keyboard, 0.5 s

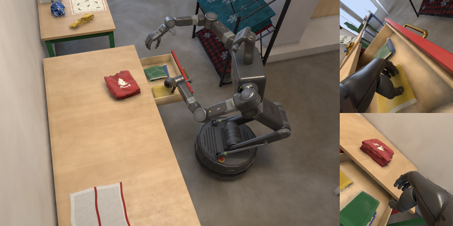R -40 1481 1779, -18 98 -11, -85 -21 -48, 42, tips 15 18 125, 21 75 126, 4 75 125, -13 76 122, -27 77 109. L 110 1695 1568, -12 99 -2, 25 1 -97, 39, tips 14 -20 125, 21 -75 125, 4 -75 126, -13 -74 122, -28 -76 109. Base. Camera 2383, 5 78 62, 100 -6 0

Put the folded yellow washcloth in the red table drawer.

L> z11 thumb 1 7 0 index 0 -5 0 middle 0 -5 0 ring 0 -6 0 little 0 -6 0
